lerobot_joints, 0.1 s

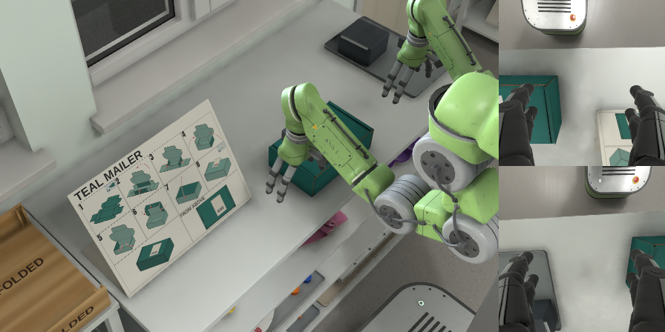R joints 10 -22 71 69 75 -165 -25, 452 -264 151, 1 0 -100, -1 100 0, 126, tips 19 -75 146, 18 74 147, -18 74 147, -18 -74 147. L joints 0 -33 85 60 60 -147 -31, 440 197 140, 0 0 -100, 1 100 0, 126, tips 19 74 147, 18 -74 147, -18 -74 147, -18 74 147. Torso joints 709. Base. Camera -213 980 1370, 47 -45 -76, -69 -72 0
{"right_j1.pos": 10.2, "right_j2.pos": -21.5, "right_j3.pos": 71.0, "right_j4.pos": 69.3, "right_j5.pos": 75.4, "right_j6.pos": -165.0, "right_j7.pos": -25.2, "right_grip.pos": 100, "right_thumb_x.pos": 18.6, "right_thumb_y.pos": -74.6, "right_thumb_z.pos": 146.4, "right_index_x.pos": 18.4, "right_index_y.pos": 74.3, "right_index_z.pos": 146.7, "right_middle_x.pos": -18.4, "right_middle_y.pos": 74.2, "right_middle_z.pos": 146.8, "right_ring_x.pos": -18.4, "right_ring_y.pos": -74.1, "right_ring_z.pos": 146.7, "left_j1.pos": -0.1, "left_j2.pos": -32.9, "left_j3.pos": 85.0, "left_j4.pos": 60.1, "left_j5.pos": 59.8, "left_j6.pos": -147.5, "left_j7.pos": -30.5, "left_grip.pos": 100, "left_thumb_x.pos": 18.8, "left_thumb_y.pos": 74.0, "left_thumb_z.pos": 146.7, "left_index_x.pos": 18.4, "left_index_y.pos": -73.9, "left_index_z.pos": 146.8, "left_middle_x.pos": -18.4, "left_middle_y.pos": -73.9, "left_middle_z.pos": 146.6, "left_ring_x.pos": -18.4, "left_ring_y.pos": 73.7, "left_ring_z.pos": 146.6, "t1.pos": 709.4, "forward.pos": 0.0, "left.pos": 0.0, "turn_left.pos": 0.0}

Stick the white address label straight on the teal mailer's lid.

{"done": true}
